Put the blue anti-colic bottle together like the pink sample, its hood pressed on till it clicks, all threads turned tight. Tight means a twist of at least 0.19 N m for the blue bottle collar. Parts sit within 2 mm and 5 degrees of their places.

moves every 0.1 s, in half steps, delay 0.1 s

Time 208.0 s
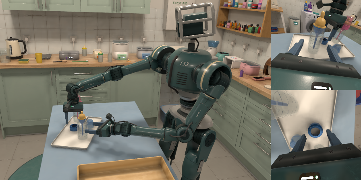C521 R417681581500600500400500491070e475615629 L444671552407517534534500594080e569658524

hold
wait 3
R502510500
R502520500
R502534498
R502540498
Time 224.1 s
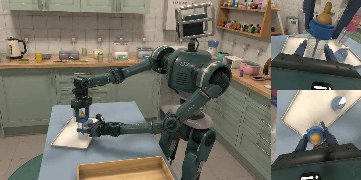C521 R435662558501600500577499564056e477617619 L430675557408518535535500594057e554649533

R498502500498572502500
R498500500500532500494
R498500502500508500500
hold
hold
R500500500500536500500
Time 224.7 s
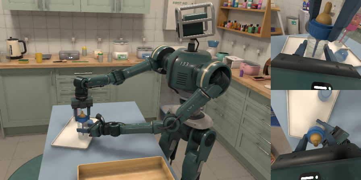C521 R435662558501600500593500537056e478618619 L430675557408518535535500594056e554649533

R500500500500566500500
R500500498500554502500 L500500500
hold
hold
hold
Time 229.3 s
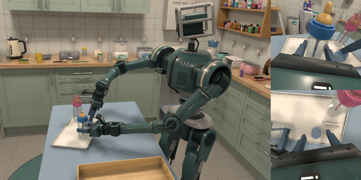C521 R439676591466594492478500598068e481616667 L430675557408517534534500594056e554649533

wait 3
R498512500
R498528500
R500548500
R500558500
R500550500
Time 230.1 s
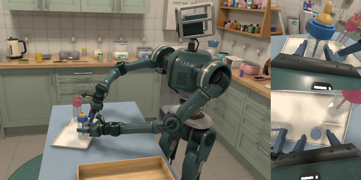C521 R438683591467594492478500598068e481619665 L430675557408517534534500594056e554649533

R500532502500500500460
R500514500500500500460
R500506500500500500460
R500502500500500500460
R500500500500500500490
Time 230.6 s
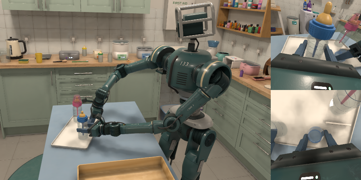C521 R438689591467594492478500598053e482621665 L430675557408517534534500594056e554649533

R500500500500500500490
R500500500500500500490
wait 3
R500490500
R500474500
R500448500e492474508
R500426500
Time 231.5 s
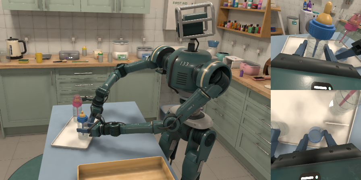C521 R438683591467594492478501598053e481619666 L430675557408517534534500594056e554649533

R500408500
R500400498
R498396489
R497398477
R494410455500492500500
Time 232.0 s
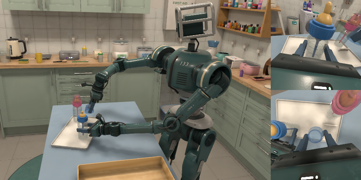C521 R438657589466594492478500598053e478610666 L430675557408517534534500594056e554649533

R492424435500482500500
R490438418500478500500
R488450407500478500500
R488460407500478500500
R489468413500480502500
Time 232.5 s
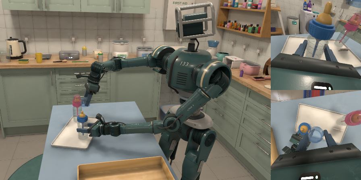C521 R436642568469594487461500592053e472605647 L430675557407517534534500594056e554649533

R492490435500486502500
R495516460500492502500
R496538483500496500500
R499548496
R500544500
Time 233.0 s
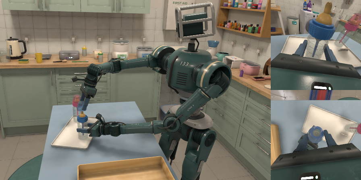C521 R434646558470594485454500589053e472607638 L430675557408517534534500594056e554649533

R500532500
R500516500
hold
hold
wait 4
R502508500
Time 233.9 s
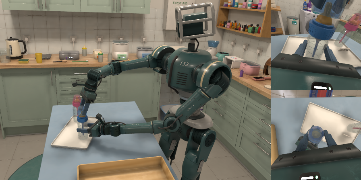C521 R434651558470594484454500589053e472609638 L430675557408517534534500594056e554649533

R502516500498500500500
R502520502
R500518502
R500516500
R500516500
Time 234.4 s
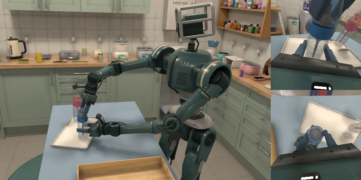C521 R435655558470594483454501589053e473611639 L430675557408517534534500594056e554649533

R500516500
R500522502
R500526502
R500530502
R500530502502500498500
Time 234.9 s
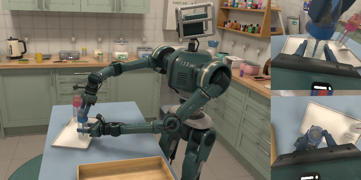C521 R435655558469593483454501589053e473611639 L430675557407517534534500594056e554649534

hold
hold
R499524504
R499518504
R500510502
R500502502
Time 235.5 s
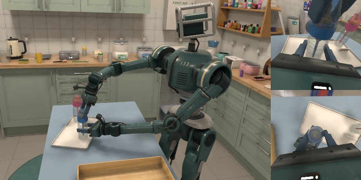C521 R435655558469593483454501589053e473611640 L430675557407517534534500594056e554649533

R500498502
R500492502
hold
hold
hold
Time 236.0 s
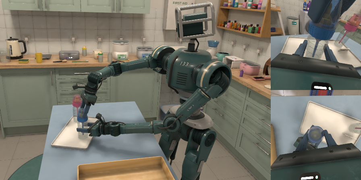C521 R435654558470594483454501589053e473611639 L430675558407517534534500594056e554649533

R500500500
R500504500500500500523 L500504498500500500528
R502504500
hold
R500502500
hold
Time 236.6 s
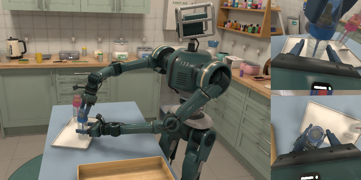C521 R435655558470594483454501589076e473611639 L430675557407517534534500594084e554649533

hold
R500498500 L502500498
R500488500 L509498496
R500474500 L519496490
R500454500 L536492486
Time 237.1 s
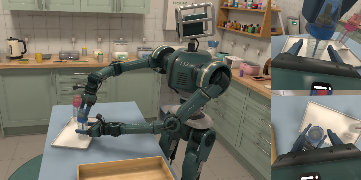C521 R435653558470594483454501589076e473610639 L431675557407517534534500594084e556650530

R500440500 L551490483e550524435
R509428506 L566484480e572542471
R521420515 L576474472e588554508
R535420524 L577468466e588548512
R548434531e497468532 L569466468500498500500e575534505
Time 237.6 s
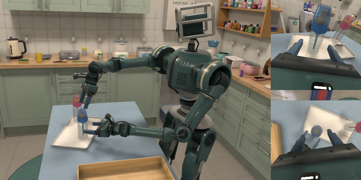C521 R437636560469594483454501589076e471602641 L447671552408517534535500594084e575661524

R544454531 L553472475e555520500
R532472524 L537480484e535510498
R518484512 L520488492e519506498
R507494504500500498500 Le507502497
hold
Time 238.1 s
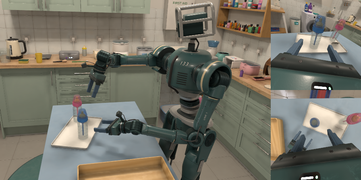C521 R446626566469594483454501589076e471599647 L458665547408517534534500594084e583664524

hold
R500502500
hold
hold
hold
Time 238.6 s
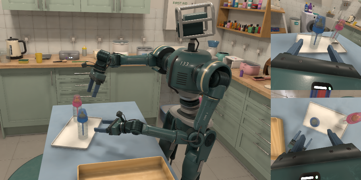C521 R446626566470594484454501589076e471598647 L458665547408517534535500594084e583664524

hold
hold
hold
hold
hold
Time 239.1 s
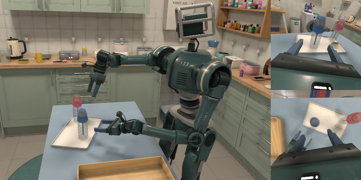C521 R446626566470594484454501589076e471598646 L458665547408517534535500594084e583664524

done
